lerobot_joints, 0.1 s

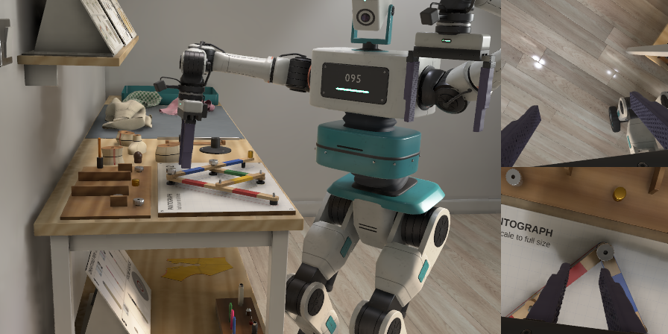R joints 102 56 -97 102 -88 87 82, 486 -289 78, 11 0 -99, -59 -81 -6, 42. L joints -33 125 54 89 119 -105 27, 426 370 273, 0 0 -100, 0 -100 0, 128. Torso joints 217. Base. Camera 1542 821 452, -74 -62 -24, -65 76 3
{"right_j1.pos": 101.9, "right_j2.pos": 56.5, "right_j3.pos": -97.4, "right_j4.pos": 102.3, "right_j5.pos": -87.5, "right_j6.pos": 86.8, "right_j7.pos": 81.6, "right_grip.pos": 33, "left_j1.pos": -32.8, "left_j2.pos": 124.8, "left_j3.pos": 54.4, "left_j4.pos": 88.7, "left_j5.pos": 119.3, "left_j6.pos": -104.9, "left_j7.pos": 27.5, "left_grip.pos": 100, "t1.pos": 216.7, "forward.pos": 0.0, "left.pos": 0.0, "turn_left.pos": 0.0}

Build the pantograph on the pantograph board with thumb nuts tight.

{"right_j1.pos": 100.3, "right_j2.pos": 48.6, "right_j3.pos": -97.5, "right_j4.pos": 90.3, "right_j5.pos": -89.4, "right_j6.pos": 83.0, "right_j7.pos": 65.1, "right_grip.pos": 33, "left_j1.pos": -32.7, "left_j2.pos": 124.9, "left_j3.pos": 54.5, "left_j4.pos": 88.3, "left_j5.pos": 119.4, "left_j6.pos": -105.1, "left_j7.pos": 27.3, "left_grip.pos": 100, "t1.pos": 215.0, "forward.pos": 0.0, "left.pos": -0.1, "turn_left.pos": 0.0}
